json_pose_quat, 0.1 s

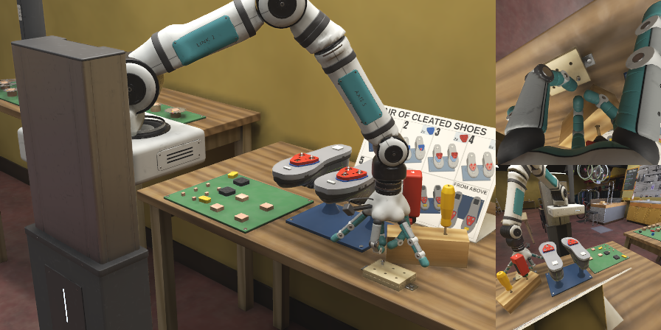R 455 -395 52, 0 1 -100, 99 17 0, 18, tips 0 -17 133, 111 -36 131, 10 14 133, -10 14 133, -113 -36 129. Base. Camera -800 -1197 809, 66 66 -35, 70 -71 -2
{"arm": {"position": [0.455, -0.395, 0.052], "rotation": [0.002, -0.645, -0.764, -0.003], "gripper": 0.018, "thumb": [0.000, -0.017, 0.133], "index": [0.111, -0.036, 0.131], "middle": [0.010, 0.014, 0.133], "ring": [-0.010, 0.014, 0.133], "little": [-0.113, -0.036, 0.129]}, "base": [0.000, 0.000, 0.000]}

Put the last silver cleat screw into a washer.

{"arm": {"position": [0.455, -0.394, 0.047], "index": [0.113, -0.037, 0.129], "middle": [0.010, 0.013, 0.133], "ring": [-0.010, 0.013, 0.133]}}
